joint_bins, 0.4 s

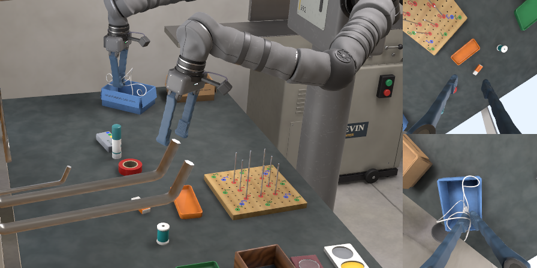R joints 74 22 -75 61 109 -111 110, 664 -169 78, 0 0 -100, 60 80 0, 1. L joints 71 46 -52 70 106 -118 3, 669 419 186, 20 -3 -98, 78 61 14, 62. Camera 1106 1764 899, -32 -84 -45, -94 33 5

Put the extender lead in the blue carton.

125 130 121 135 125 137 179 0 128 128 128 128 128 128 128 128
